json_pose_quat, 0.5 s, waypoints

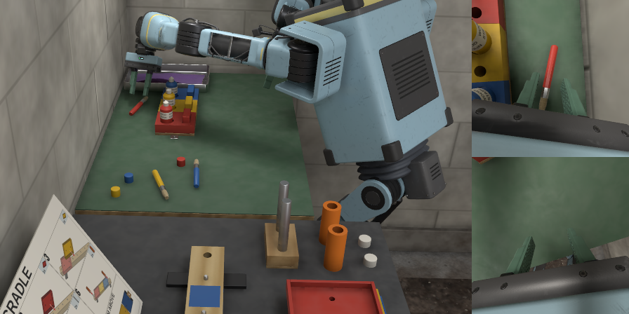R 274 128 141, 21 15 -97, 57 -82 0, 54. L 632 356 55, -22 42 -88, 89 46 0, 36. Base. Camera -846 1510 898, 58 -64 -50, -73 -68 3
{"right": {"position": [0.274, 0.128, 0.141], "rotation": [0.040, -0.946, -0.296, -0.124], "gripper": 0.054}, "left": {"position": [0.632, 0.356, 0.055], "rotation": [0.208, -0.503, -0.829, -0.129], "gripper": 0.036}, "base": [0.000, 0.000, 0.000]}

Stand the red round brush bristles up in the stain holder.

{"left": {"position": [0.631, 0.356, 0.011], "rotation": [0.208, -0.504, -0.829, -0.129]}}
